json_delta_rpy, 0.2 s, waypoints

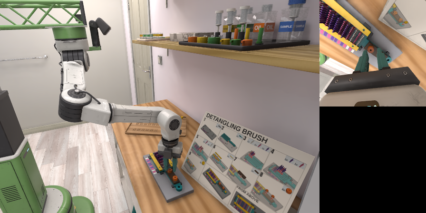R 650 -417 71, 0 0 -100, 80 -61 0, 27. Base. Camera 412 -997 620, 30 87 -38, 94 -34 -4

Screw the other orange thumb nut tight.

{"arm": {"position": {"x": 0.0, "y": -14.4, "z": 0.9}, "rotation": {"roll": 0.0, "pitch": 0.0, "yaw": 8.8}}, "base": {"forward": 0.2, "left": -0.1, "turn_left": 0.0}}
